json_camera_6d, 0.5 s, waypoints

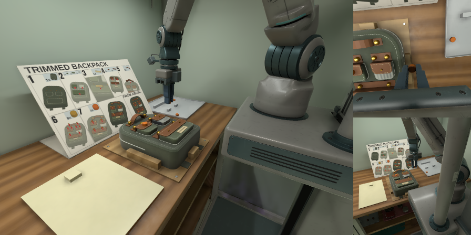R -31 -71 637, -2 91 41, 49 -34 80, 16. Base. Camera 324, 3 -92 -40
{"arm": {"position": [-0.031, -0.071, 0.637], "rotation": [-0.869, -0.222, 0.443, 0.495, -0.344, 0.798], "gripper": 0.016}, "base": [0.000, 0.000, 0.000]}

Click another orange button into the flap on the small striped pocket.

{"arm": {"position": [-0.060, -0.040, 0.567], "rotation": [-0.869, -0.220, 0.443, 0.494, -0.342, 0.799], "gripper": 0.008}, "base": [0.000, 0.000, 0.000]}
